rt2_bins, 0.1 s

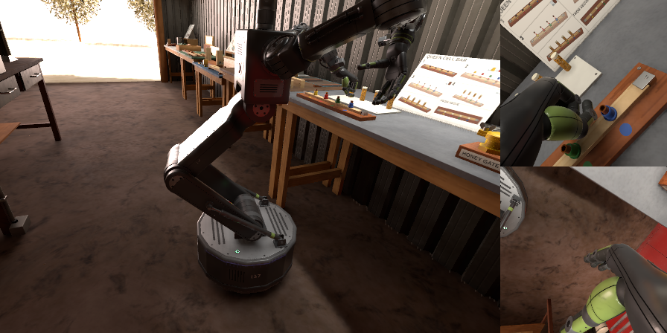R 289 -308 1011, -87 -17 -47, 50 -30 -81, 96, tips 15 -12 123, 21 106 124, 4 106 125, -13 107 122, -28 104 102. L 459 72 888, 11 -1 -99, -99 6 -11, 0, tips 34 -63 105, 21 -42 63, 5 -40 64, -10 -37 59, -22 -37 55. Base. Camera -232 -1052 1132, 19 87 -45, 98 -19 5

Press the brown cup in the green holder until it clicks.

0 128 128 128 128 128 128 0 128 128 128 128 128 128 128 128 128 128 128 128 128 128 128 125 142 131 128 128 128 255 128 128 128 128 128 128 128 128 128 128 128 128 128 128 128 128 128 128
